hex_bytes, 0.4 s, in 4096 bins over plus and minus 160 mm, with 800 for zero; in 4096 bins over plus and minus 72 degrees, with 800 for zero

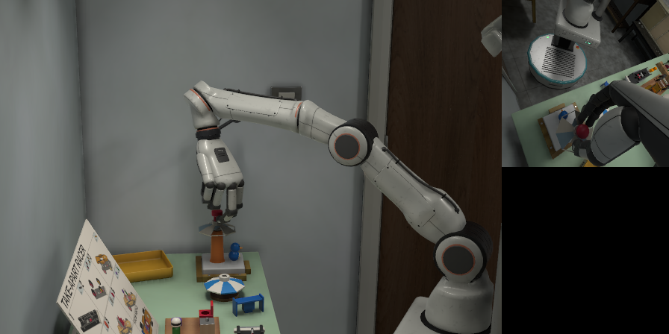R -81 646 1929, -21 94 27, 57 34 -75, 36, tips 21 37 177, 33 95 178, 9 96 178, -14 57 94, -30 55 85. Camera 1581, 0 26 96, 100 -1 0

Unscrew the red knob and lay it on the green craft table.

8037FD8097FF7FF7F9BF68008278008007D28008007D9800800800800800800800
